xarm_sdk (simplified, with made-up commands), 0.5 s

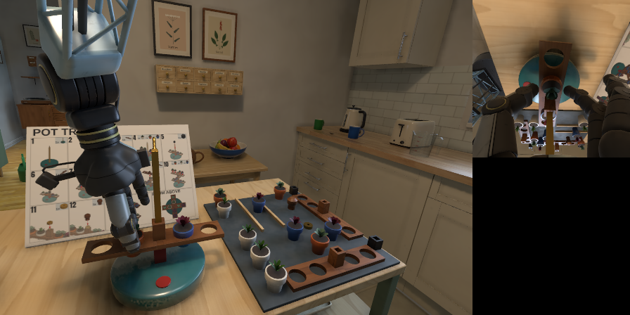R 720 300 120, -2 -18 -98, 97 -24 3, 48, tips 0 -36 176, 30 103 172, 0 35 178, -30 103 172. Camera 285 389 399, 75 -59 -29, -60 -80 5
arm.set_servo_cartesian([719.8, 299.6, 119.9, 178.2, 10.5, 75.6])
arm.set_gripper_position(266)
arm.move_thumb(0.0, -36.3, 176.0)
arm.move_index(30.3, 103.1, 172.1)
arm.move_middle(0.0, 34.6, 178.5)
arm.move_ring(-30.3, 103.0, 171.9)

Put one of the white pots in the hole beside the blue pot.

arm.set_servo_cartesian([716.1, 282.5, 222.7, 177.9, 10.2, 75.6])
arm.set_gripper_position(361)
arm.move_thumb(0.0, -45.3, 176.0)
arm.move_index(30.3, 123.9, 157.2)
arm.move_middle(0.0, 42.6, 178.5)
arm.move_ring(-30.3, 123.6, 157.1)
